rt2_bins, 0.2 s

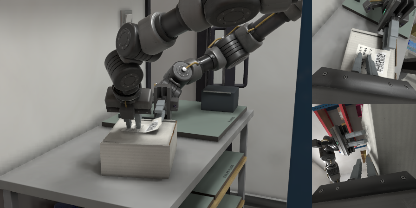R 573 -40 112, 12 99 -7, -1 -7 -100, 15. L 639 0 101, -6 -61 -79, -99 13 -2, 14. Base. Camera 573 1090 424, 1 -97 -24, -100 -1 0

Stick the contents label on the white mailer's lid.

0 125 104 142 128 128 128 220 128 129 132 128 128 128 222 128 128 128
